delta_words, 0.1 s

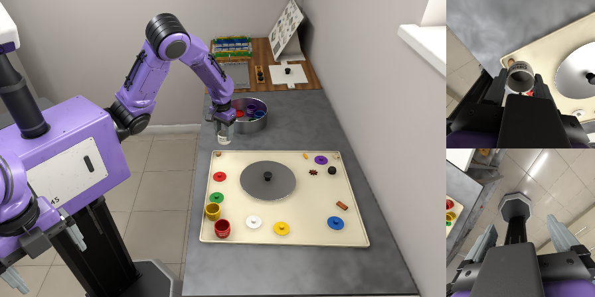R -330 488 290, 0 100 0, -67 0 -74, 94. L -37 739 966, 1 100 0, 76 -1 -65, 49. Base. Camera 857, -4 64 77, 100 6 0

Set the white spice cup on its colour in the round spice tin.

R right 2 away 2 tipaway 0 L right 8 up 1 away 68 cw 12 close 10 B500500500
